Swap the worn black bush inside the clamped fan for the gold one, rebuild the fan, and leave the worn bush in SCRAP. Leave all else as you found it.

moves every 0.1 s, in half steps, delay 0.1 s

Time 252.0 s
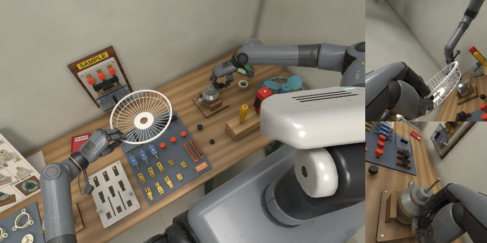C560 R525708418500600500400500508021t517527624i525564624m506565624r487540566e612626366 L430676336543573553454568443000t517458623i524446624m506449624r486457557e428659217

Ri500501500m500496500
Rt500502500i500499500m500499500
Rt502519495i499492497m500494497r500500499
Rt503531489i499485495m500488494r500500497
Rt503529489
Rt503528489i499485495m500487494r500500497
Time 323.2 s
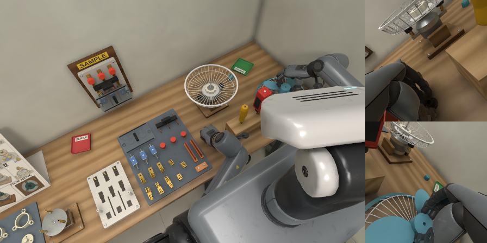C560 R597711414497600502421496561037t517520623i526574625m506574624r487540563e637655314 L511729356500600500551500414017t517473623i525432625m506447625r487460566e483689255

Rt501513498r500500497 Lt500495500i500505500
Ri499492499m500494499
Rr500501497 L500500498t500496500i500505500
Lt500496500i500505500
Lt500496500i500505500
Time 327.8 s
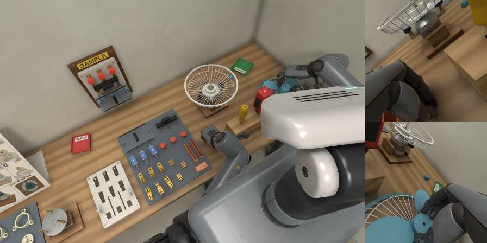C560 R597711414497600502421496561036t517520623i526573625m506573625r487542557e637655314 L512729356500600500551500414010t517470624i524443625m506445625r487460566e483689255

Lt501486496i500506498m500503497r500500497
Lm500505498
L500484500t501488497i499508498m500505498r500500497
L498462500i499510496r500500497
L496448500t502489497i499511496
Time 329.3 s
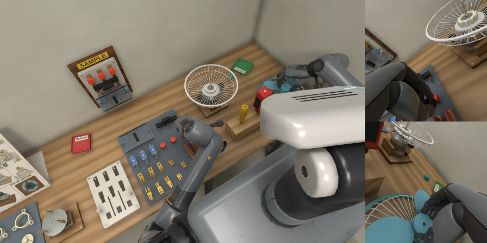C560 R597710414497600502421496561036t517520623i526573625m506573625r487542557e638654314 L484707357500600500554500416005t516467623i524442625m506448624r487458557e463687257

R490438503 L392500500500496500500
R477438508 L392504500500496500500
R459442511 L392506500500496500500e459486483
R439450515 L390506500500494500500e459484485
R423460520 L390504502500494502500e463484489
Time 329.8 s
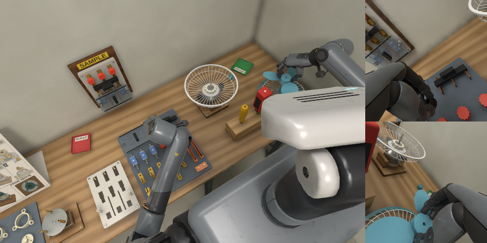C560 R591694415497600502421496561036t517520623i526573625m506573625r487542557e639650317 L454707357500600500557500418005t516467623i524442625m506449624r487458557e452684251

R411468523500498500500 L392504502500496502500e465484493
R405474521 L392504500500496500500e465482495
R403478515 L392504500500494500500
R400478510 L392504500
R400478504 L392504500502496502500
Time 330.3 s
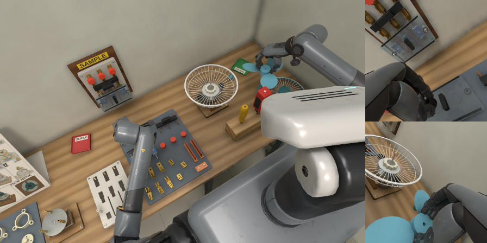C560 R567686421498600502420497560036t517520623i526573625m506573625r487542557e635648331 L424708357500600499561499421005t516467623i524442625m506449624r487458557e442679250

R401476495500498500500 L394504500502494502500
R401476488 L392504500
R402476483 L392504502500496500500
R404476477 L392508500500496500500
R406476473 L394512500500496500500
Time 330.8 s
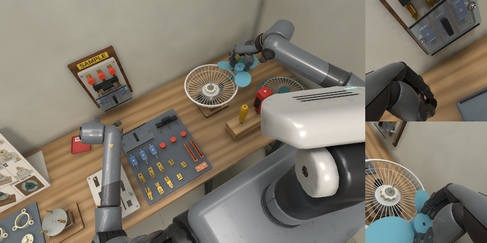C560 R540679419498600501420497559036t517521623i526573625m506573625r487542557e625649345 L394710357500600500564500423005t516467623i524442625m506449624r487458557e434673253

R407480469 L396516500502496502500
R409486469 L402522501502496502500
R428498473 L416530500
R450512482500498502500 L434536499500498502500
R475524490 L458544499500498502500
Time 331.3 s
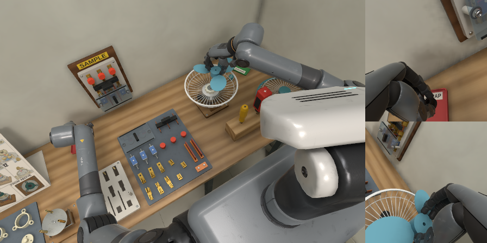C560 R515676412498600502420497560036t517521623i526573625m506573625r487542557e612652355 L366716358500600500566500425005t516467623i524442625m506449624r487458557e428665262

R494532496 L480548502500498502500
R502534500 L494546500
R502532500 L498538500
R500520500 L500522500i499512496m500501499r500499499
hold
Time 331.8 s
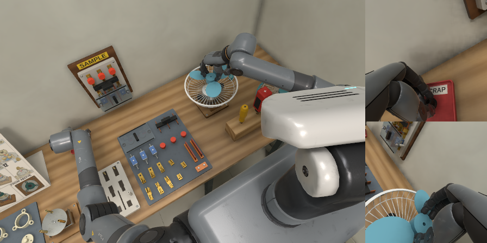C560 R512684410497600501419497559036t517520623i526573625m506573625r487542557e610656353 L360728358500600500567500426005t516467623i524442625m506449624r487458557e429663269

R500502500
hold
hold
L500502500
L500504500
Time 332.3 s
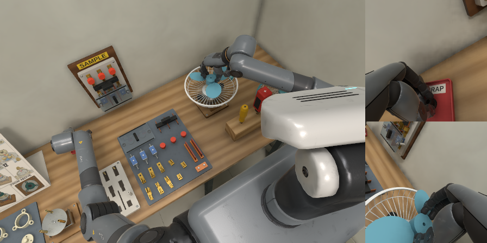C560 R512685410497600501419497559036t517520624i526573625m506573625r487542557e610656353 L360728358499600500567500426005t516467623i524442625m506448623r486457556e429664270

hold
hold
R498514500
R498528500
R500532500
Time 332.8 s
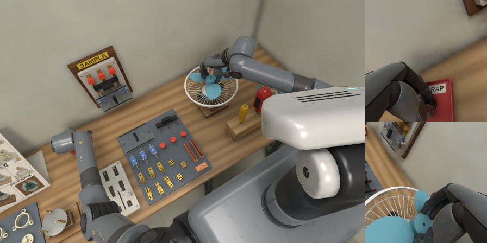C560 R512687410497600501419497559036t517520624i526573625m506573625r487542557e610657353 L360729358499600500567500426005t516467623i524443625m506448623r486457556e429664270

R500530500
R498528500
R498522502
R500512500
Lt504488497m500500501
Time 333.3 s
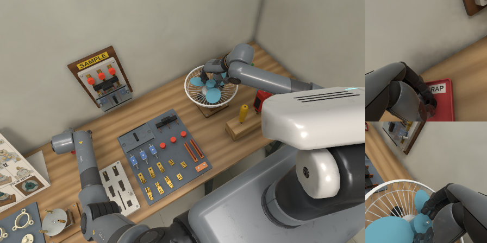C560 R512693410497600502419496559036t517520624i526572625m506572624r487542557e610659351 L360729357499600500567500426005t516467623i524443625m506448623r486457556e429664270

hold
hold
R500502500t500507499i500496499m500498500 Lt501494498i499506498
Rt500499500i500499500m500499500 Lt499500500i500500501m500500499
R498502502i500501500m500501500 Lt499501500i500499500m500499500
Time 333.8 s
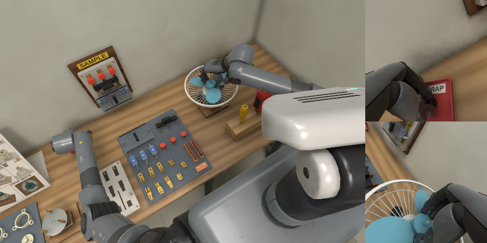C560 R512693410497600502419496559037t517520624i526573625m506573625r487542557e610659351 L360729357499600500567500426006t517468624i524443625m506449624r486457556e429664270

R498498500t500499500i500502500m500502500 Lt500501500i500498500m500497500
R500480500t500499500i500503500m500503500 Lt500501499i500497499m500497500
R500460502t500498500i500503500m500503500 Lt500502500i500496500m500496500
R505454508t500493500i501508500m500507500r500499504 Lt500508500i501488500m500486501r500502504
R513460517t500494500i501506500r500499505 Lt501516500i502482499m500481501r500503506
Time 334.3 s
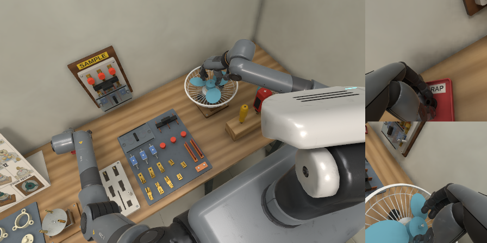C560 R513687411497600502419497559045t517515624i526578625m506577625r487542558e610657353 L360729357499600500567500426015t516472623i525438625m506443623r486457557e429664270

R527472538500498498500t500496500r500499505 Lt501519499i502480498m500481501r500502507
R545482561500496498500t500499500r500499506 L500502502t501516499i501488499m500490501r500501506
R556492574 Lt500511499i500499500m500496500r500500504
R558500576500496498500 L500500500t500500501i500502501r500500503
R553506570 Lt500496501i500504501
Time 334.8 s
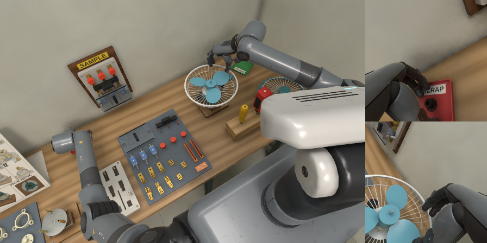C560 R523682425498600501418497557053t517512624i527582625m506581625r487540566e612652355 L360729358499600500567500426051t517491622i526421624m506425624r487460565e430664270

R547510561500498500500r500500501 Li500503500
R540520551500496500500 L500500500t500495500
R534532546500496498500 L500496500t499494500i500501500
R529544540 L500478500
R525554534500498498500 L500458500t500496500i500502500m500503500
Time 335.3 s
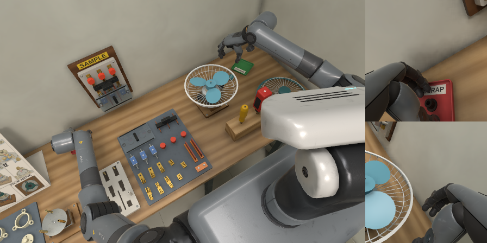C560 R535688440499600501416499554053t517512624i527582625m506581625r487540567e610649358 L360728358500600500567500426043t517484623i526425624m506425624r487460566e429664270

R522566528500496498500 L500440500t501491499i500505499m500505499r500500497
R518574523500496500500 L500428500t500499500i500501500m500501500r500500501e480486479
R513584517500498500500 L500414500i500498500m500498500r500500501
R509592511500498498500 L500404500i500497501m500497501
R504582506500496498500 L500414500500500498500
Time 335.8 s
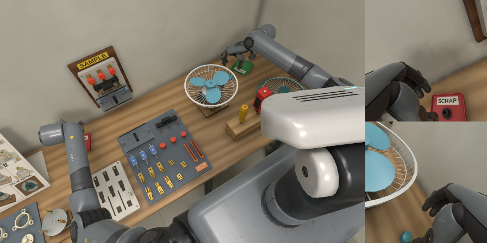C560 R540709447499600499414500552053t517512624i527582625m506581625r487540567e604653359 L360708358499600500567501426038t517480623i526426624m506426624r487460567e425661264

R502562502 L500432500
R500532500 L500464498
R500510498
hold
R500500500
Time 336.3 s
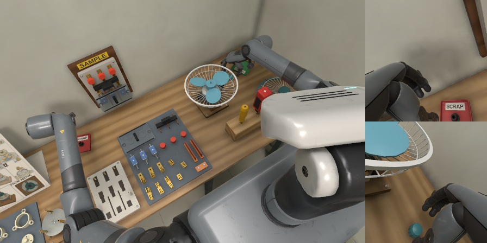C560 R541720447500600499414500551053t517512624i527582625m506581625r487540567e599657359 L360697357500600500567500426040t517481623i526425625m506425625r487460567e422658263

hold
R500502500t500503500i500497500m500497500
R500514500t500508500i499492500m500491500
R500530500t500512500i499488500m500488500
R500534500t500511500i499487500m500488500
R500530500t500511500i499487500m500487500
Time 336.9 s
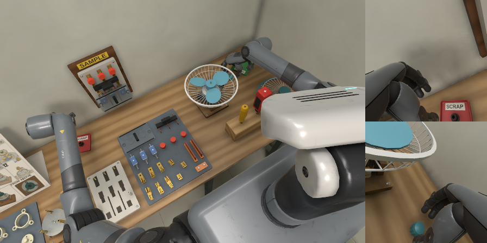C560 R541723447500600499414500551039t517518624i526574625m506574625r487540567e598658359 L360697358500600500567500426040t517481623i526425625m506425625r487460567e422658263

R500518500t500510500i499493500m500494500
Rt500504500i500495500m500494500
Rt500503499i500496499m500497499
Rt501510497i499492498m500493497r500500498
Rt502519493i499490496m500491495r500500497
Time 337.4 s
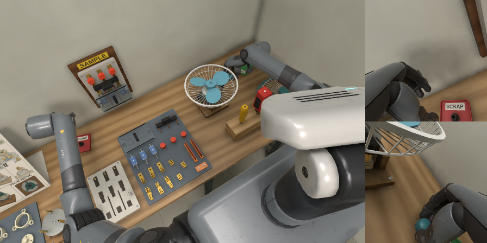C560 R541727448500600499414500551021t517526624i525563625m506564626r487540567e596659359 L360697357500600500567500426040t517481623i526425625m506425625r487460567e422658263

Rt502521493i499490496m500491495
Rt502522493i499489496m500489496r500500497
Ri499489497r500500497
R500496500t503524492i499487496m500487495r500500497
R500478500t503528490i499486495m500486494r500500497
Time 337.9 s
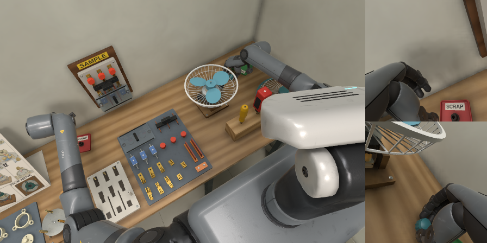C560 R541728448500600499414500551018t517528623i525561624m506563624r487540562e596659358 L360697358500600500567500426040t517481623i526425625m506425625r487460567e423658263

R500454500r500500497
R500428498t503529490
R500410496500498500500m500486494r500501498
R495400492500496500500
R491398489500496500500
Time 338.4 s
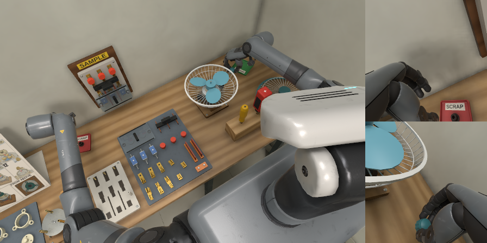C560 R541713447500600500413500550017t516528623i525560624m506562624r487540558e602655359 L360697358500600500567500426040t517481623i526425625m506425625r487460567e423658263

R487400483500496500500r500501499
R484408479
R478418472498496500500e520470504
R473430464e516476503
R469446460500496500500
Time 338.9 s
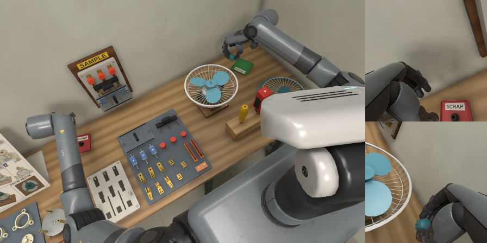C560 R536687442500600500412500547017t516528623i525560624m506562625r487542557e609647360 L360697358500600500567500426040t517481623i526425625m506425625r487460567e422658263

R467460456
R460476447498498500500
R453488437498496502500
R444496426
R438502421500496500500
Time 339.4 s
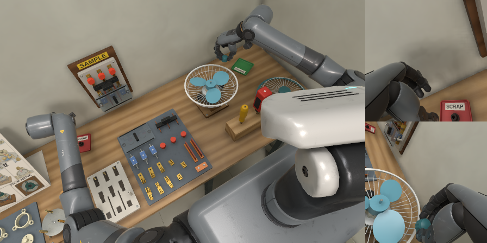C560 R526677428500600500410500544017t516528623i525560624m506562625r487542557e611647359 L360697358500600500567500426040t517481623i526425625m506425625r487460567e423658263

R440512424 L500498500
R451520438500498500500
R471530462
R489536483498498502500t505529489r500501499
R498536496
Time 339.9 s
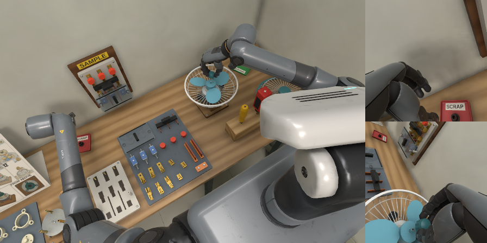C560 R512682410500600500409500542017t516528623i525560624m506562625r487542557e609653356 L360697358500600500567500426040t517481623i526425625m506425625r487460567e422658263

R500532500
R500520500
hold
hold
hold
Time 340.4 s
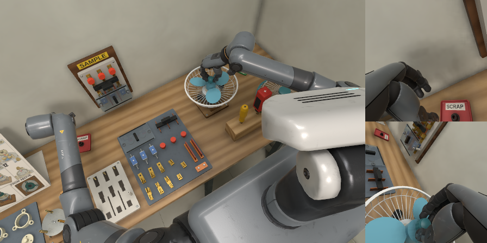C560 R512686410499600500409499542017t517528623i525561624m506562624r486543556e609654355 L360696357500600500567500426040t517481623i526425625m506425625r487460567e422658263

R498508504
R496506504
R496506500
R496506498t502528490
R498506494
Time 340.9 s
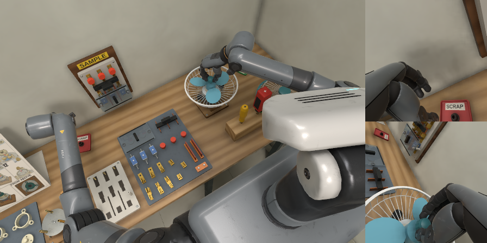C560 R511687410500600500409500542017t518528623i525561624m506562624r486543556e609654356 L360696357500600500567500426040t517481623i526425625m506425625r487460567e423658263

R501506492
R508506495
R510506497
R510506503
R509508507
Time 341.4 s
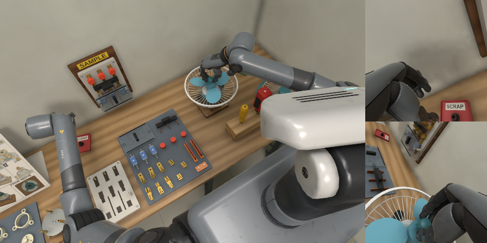C560 R511686409499600500409499542017t516528623i525561624m506563625r486543556e610654355 L360697357500600500567500426040t517481623i526425625m506425625r487460567e422658263

R505508508
R501506508
R496500502
R496500498
R496500498
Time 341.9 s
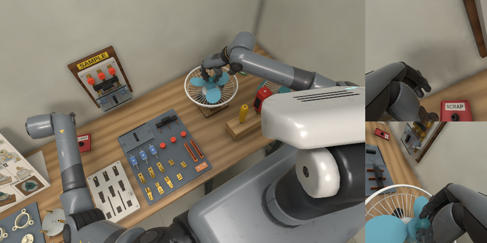C560 R512687410500600499409500542017t516528623i525560624m506562625r486543556e609654355 L360696358500600500567500426040t517481623i526425625m506425625r487460567e423658263

hold
R498502500
hold
hold
hold
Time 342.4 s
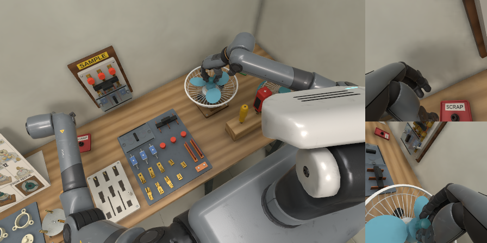C560 R512688410500600500409500542017t516528623i525560624m506562625r486543556e609654355 L360696358500600500567500426040t517481623i526425625m506425625r487460567e422658263

R498510500t505533486i499485494m500483492
R500520498t507543478i498479491m500477488
R500526498t507545476i498478490
R500528500t507545476i498477490m500475487
R502524500500500498500
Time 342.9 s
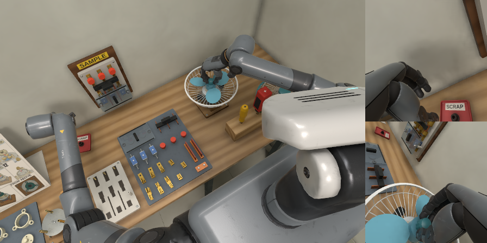C560 R512690410499600500409499542015t517529623i525560624m506562624r486543556e609655354 L360696357500600500567500426040t517481623i526425625m506425625r487460567e422658263

hold
Ri498476489m500476488
hold
R502524502
R502530502
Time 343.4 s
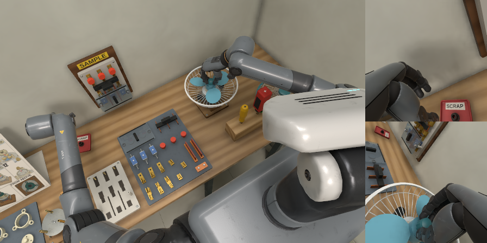C560 R512690410499600501409499542015t517529623i525559624m506562624r486543556e609655354 L360696357500600500567500426040t517481623i526425625m506425625r487460567e423658263

R502534502
hold
R502534502 L498504506
hold
R504534502
hold
R504540502
R504546502
hold
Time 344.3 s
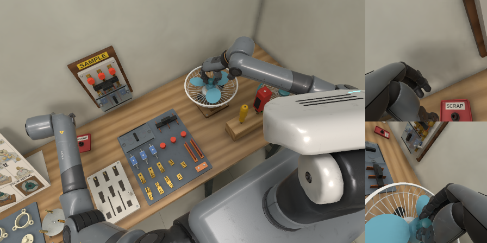C560 R512691410499600502409498542015t516528623i525558624m506561623r486543556e609656354 L360696357500600500567500426040t517481623i526425625m506425625r487460567e423658263

hold
R504530502
R504516502
R504504502
R504494502
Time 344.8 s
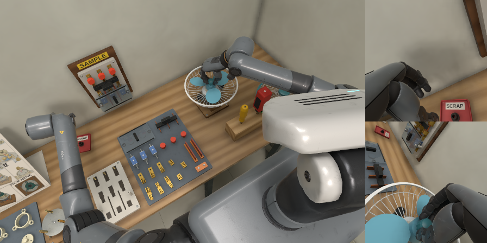C560 R512691410499600501409499542015t516528623i524558624m506561623r486543556e609655354 L360696357500600500567500426040t517481623i526425625m506425625r487460567e423658263

R504492500
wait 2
Rt505536484i499483493m500482492
R502494500t501513497i500494498m500494498
Rt500499500i500501500m500501500
R504492500t500499500
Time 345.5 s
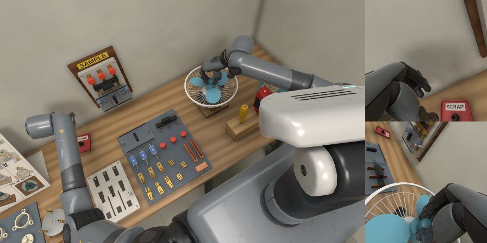C560 R512690410500600500409500542016t517527623i525559624m506561624r486543556e609655354 L360697358500600500567500426040t517481623i526425625m506425625r487460567e422658263

R504476500t500499500i500501500m500501500
R504458502t500498499i500501499m500501499
R512458501t500495499i500505499m500504499r500499502
R524470500500502500500t500492500i501512500m500511500r500499505
R550486504500504500500t500489501i502517501m500516501r500498508
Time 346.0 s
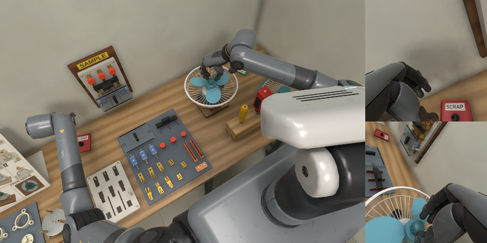C560 R513683410500600500409500542023t517524623i525562624m506565623r486542556e610652356 L360696358500600500567500426040t517481623i526425625m506425625r487460567e422658263

R575500504498504500500t500486501i502518501m500518501
R591510505498504500500t500484500i502518500m500518500r500499505
R599518506500506500500t500487500i501514500m500513500
R601520504500506500500r500500502
R599522505500506500500
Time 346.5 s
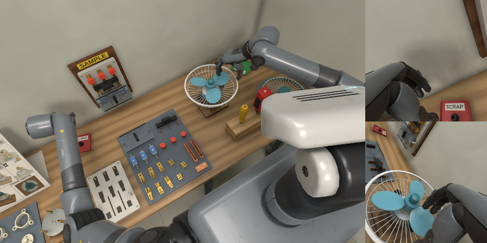C560 R533683411500600500411500546069t517504624i527589625m506590624r487540565e625647346 L360697358500600500567500426040t517481623i526425625m506425625r487460567e423658263

R599522506500508498500
R599522506500508498500
R599522506500508500500
R597524507498508500500
R597526505498506498500
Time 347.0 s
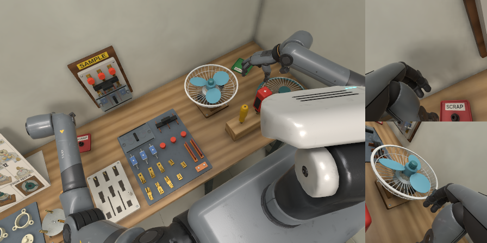C560 R561689413499600501414499551075t516501624i528592625m506593624r487540566e637644331 L360697358500600500567500426040t517481623i526425625m506425625r487460567e422658263

R597528505500506498500
R593534505500506500500
R587538505500506500500
R577544504500506498500
R562548503500504498500
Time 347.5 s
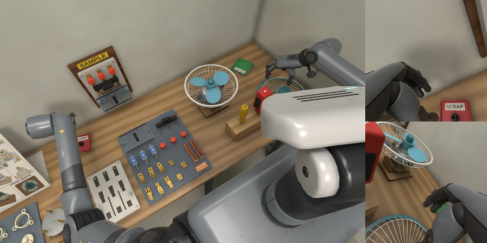C560 R587698414499600500417499557075t516501624i528592625m506593624r487540566e641645320 L360697358500600500567500426040t517481623i526425625m506425625r487460567e422658263

R542552501
R522548500500502500500
R510528501
hold
hold
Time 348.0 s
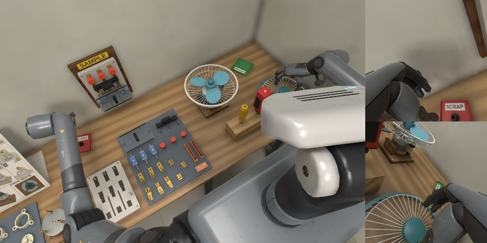C560 R597710415499600500419499559075t516501624i528592625m506593624r487540566e640648318 L360697358500600500567500426040t517481623i526425625m506425625r487460567e422658263

R498500498
R500504500t500502500i500498500m500497500
R500518500t500507500i499493500m500491500
R500534500t500511500i499489500m500488500
R498540500t500510500i499489500m500488500
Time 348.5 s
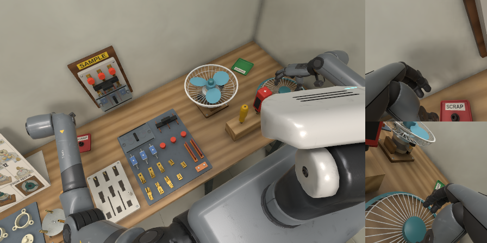C560 R597711415500600500419500559070t516503624i527590625m506589624r487540566e640649318 L360697358500600500567500426040t517481623i526425625m506425625r487460567e423658263

R498536500t500510500i499489500m500489500
R500520500t500509500i500495500m500495500
R500506500t500497500i499494500m500496500
Rt501505499i500497499m500497499
Rt501514498i499493498m500493498r500500497
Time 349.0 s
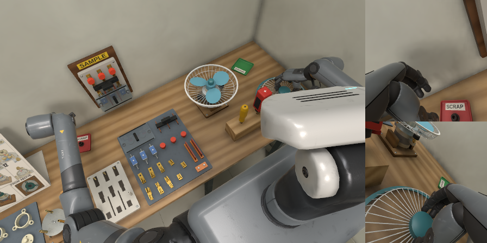C560 R597718415499600501419499559048t516512624i526577625m506577624r487540566e638652318 L360696357500600500567500426040t517481623i526425625m506425625r487460567e423658263

Rt502524496i499491498m500491498
Rr500500497
R500500500t502524496i499488498m500489498r500500497
R502478500r500500497
R502448500r500500497
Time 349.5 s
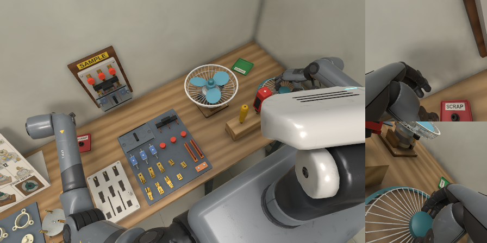C560 R597718415499600500419499559045t516514623i526576624m506575624r487540563e638652318 L360697358500600500567500426040t517481623i526425625m506425625r487460567e423658263

R498418502500496498500
R496400502500494498500r500501497
R490396503500492500500
R486398507498490500500
R481404511498492500500r500501498
